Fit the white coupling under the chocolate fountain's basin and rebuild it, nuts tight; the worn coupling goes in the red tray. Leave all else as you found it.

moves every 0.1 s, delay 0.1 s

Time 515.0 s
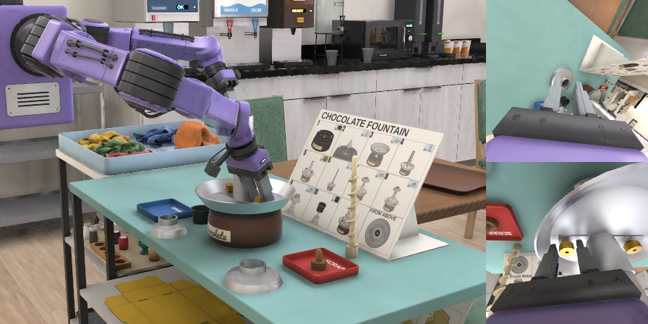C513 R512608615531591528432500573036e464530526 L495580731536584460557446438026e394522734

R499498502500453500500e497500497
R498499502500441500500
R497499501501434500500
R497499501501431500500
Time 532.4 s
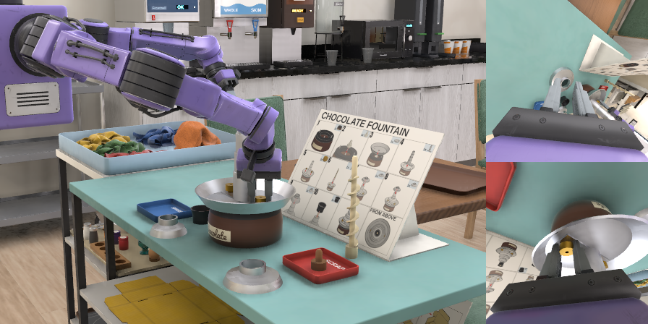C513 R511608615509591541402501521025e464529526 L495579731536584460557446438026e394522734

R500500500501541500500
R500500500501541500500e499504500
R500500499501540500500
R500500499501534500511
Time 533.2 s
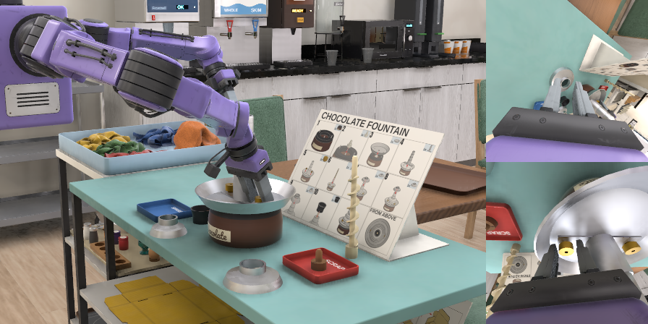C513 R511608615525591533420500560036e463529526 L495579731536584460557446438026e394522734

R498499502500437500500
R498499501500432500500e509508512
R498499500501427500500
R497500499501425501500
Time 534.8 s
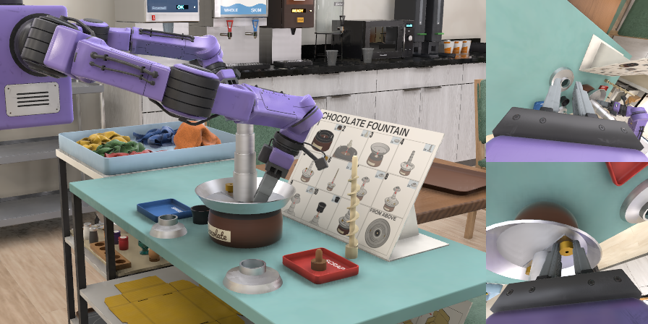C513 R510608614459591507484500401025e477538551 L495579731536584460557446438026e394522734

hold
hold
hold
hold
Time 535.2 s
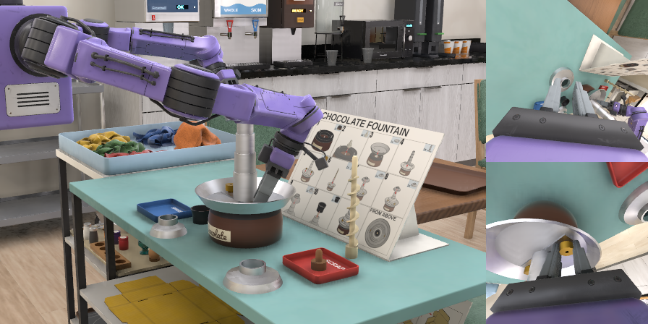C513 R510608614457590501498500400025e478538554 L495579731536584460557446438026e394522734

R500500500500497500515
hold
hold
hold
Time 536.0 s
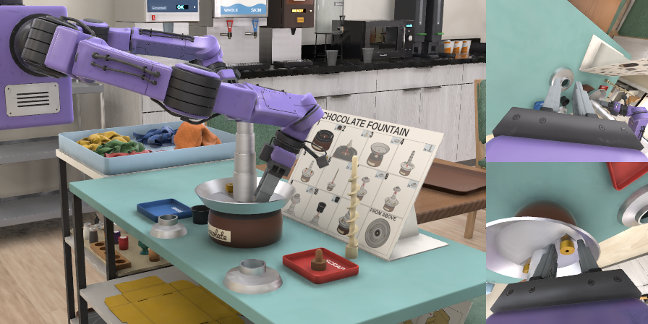C513 R511606614457590499501500400040e478537555 L495579731536584460557446438026e394522734

R525455498500501496500
R535449495500501489500e504480499
R544450490499501480500e501481492
R550458485498501470500
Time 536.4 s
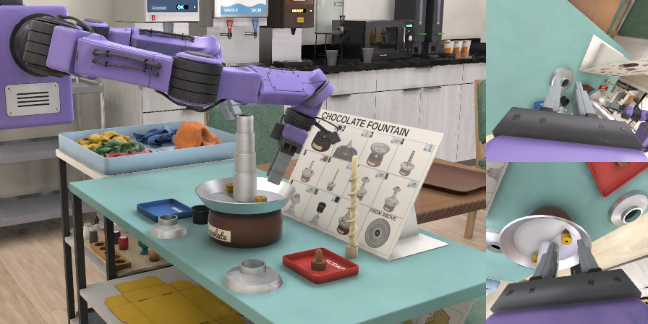C513 R521591613467594500500500400040e480531555 L495579731536584460557446438026e394522734

R553467480498502463497
R555473479498502459500
R555476478498502457500
R555476479498501456500
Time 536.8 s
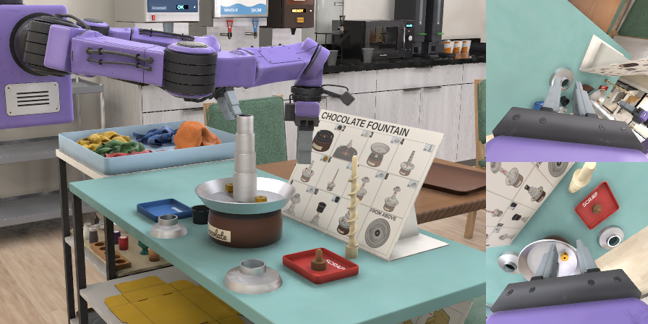C513 R539582606508600497497498400037e477527546 L495579731536584460557446438026e394521733

R553476479498501456500e486498471
R552475479498501457500e486501474
R547477480498501460500
R539482483498501466500
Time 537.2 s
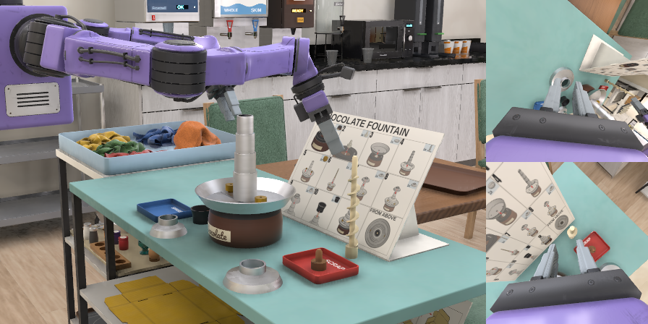C513 R556574599552585494494497400037e473527538 L495579731536584460557446438026e394522734

R528490488499501475500
R517501494499500485500
R508507497500500492500
R503507499
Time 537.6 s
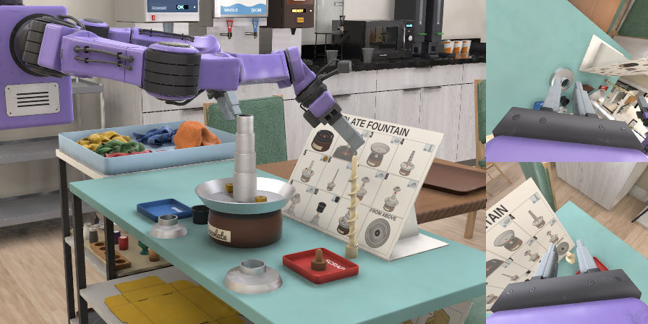C513 R563572596570571493493497400037e471527536 L495579731536584460557446438026e394522734

R501505500
hold
hold
hold
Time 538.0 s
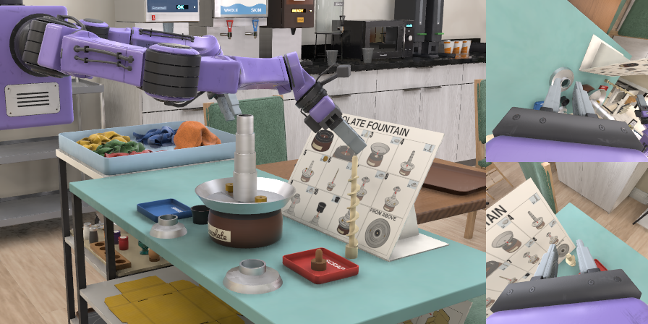C513 R563573596571570493493497400037e471528535 L495579731536584460557446438026e394522734

R499505500501500500500
R499509500502501500500
R499515500
R499519500
R499519501501500500500
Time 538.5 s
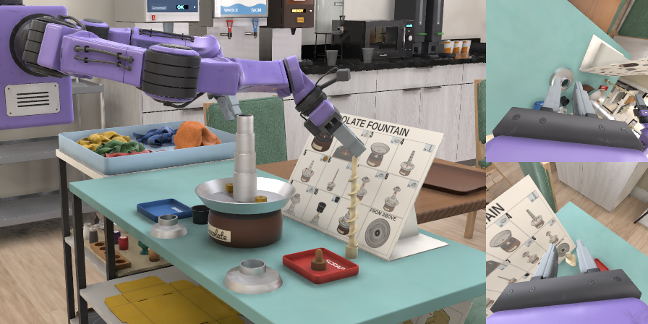C513 R563577596571571494492499400037e471528536 L495579731536584460557446438026e394522734

R500516500
R500511500
hold
hold
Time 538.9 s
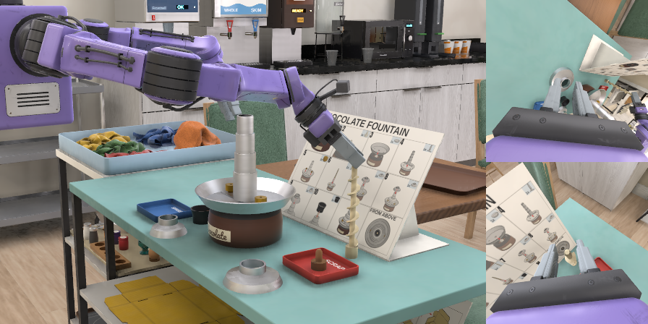C513 R563582596571571494492499400037e471529536 L495579731536584460557446438026e394522734

R499500500500500500469
hold
hold
hold
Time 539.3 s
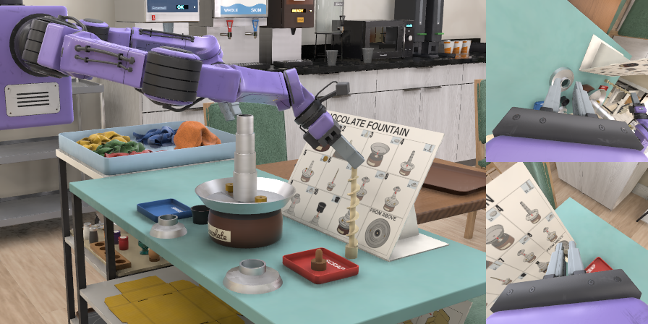C513 R563582596571571494492499400010e471529536 L495579731536584460557446438026e394522734

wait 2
R500493500
R500485500
R499469501e498495496
R497455501e498494496
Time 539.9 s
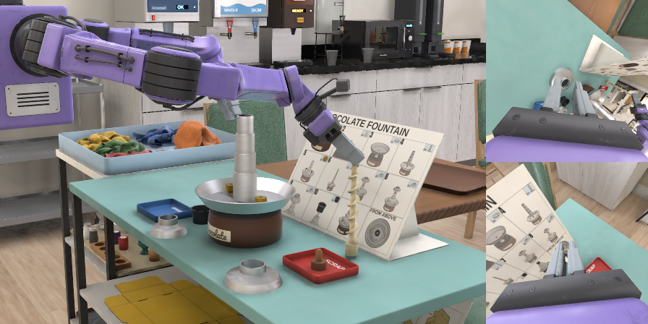C513 R563578596571571494492499400011e471528535 L495580731536584460557446438026e394522734

R493442504
R489435506
R484432509
R479432511
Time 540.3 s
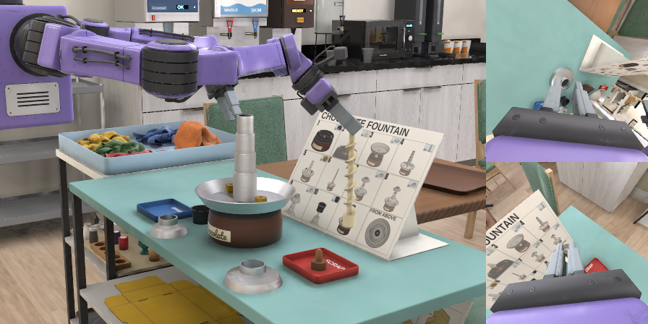C513 R560559598571571494492500400010e471525534 L495579731536584460557446438026e394522734

R474433514
R470436516
R466438519e506488508
R463441520e507487512
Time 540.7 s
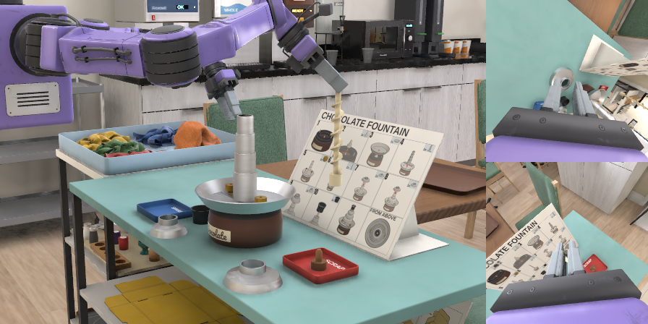C513 R551538603571571494492500400010e472520535 L495579731536584460557446438026e394522734

R461442521e509486516
R459444523e510483519
R455448525
R451453527
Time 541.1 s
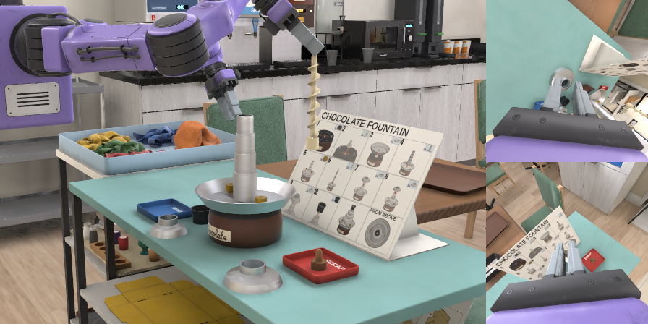C513 R538520610570571494492500400010e475515540 L495579731536584460557446438026e394522734

R446460529
R443467531
R441474532
R443479531e495453518
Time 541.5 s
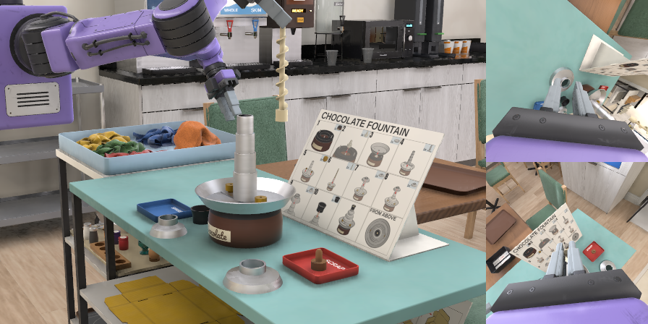C513 R520508619571570494492500400010e476505547 L495579731536584460557446438026e394522734

R450485527e491453514
R460491521e489458510
R474500513e492475506
R486507507
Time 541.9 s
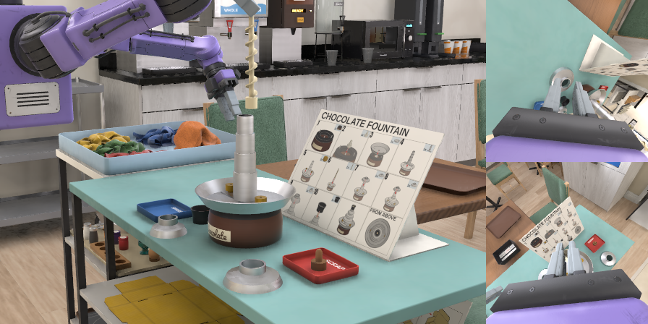C513 R506504627571570494492500400010e473492551 L495579731536584460557446438026e394522734

R495509502
hold
R500503500
hold
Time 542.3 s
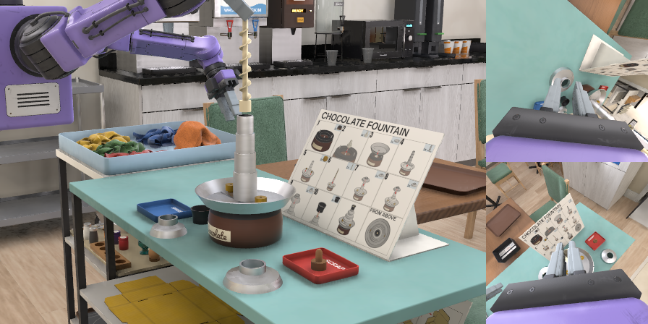C513 R505507628570571494492500400010e473491551 L495580731536584460557446438026e394522734

hold
R499500500
hold
hold
R500502500
